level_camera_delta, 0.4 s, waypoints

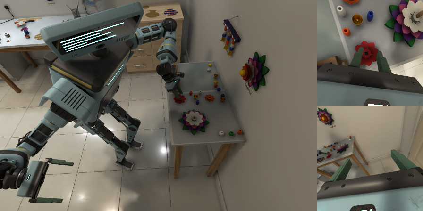R -371 622 164, 94 34 0, -4 9 -100, 110. L 94 825 745, 46 86 -24, -45 -1 -89, 37. Base. Camera 881, -4 78 62, 100 5 0

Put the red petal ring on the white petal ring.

R500500500 L498502505500498500500 B500500500
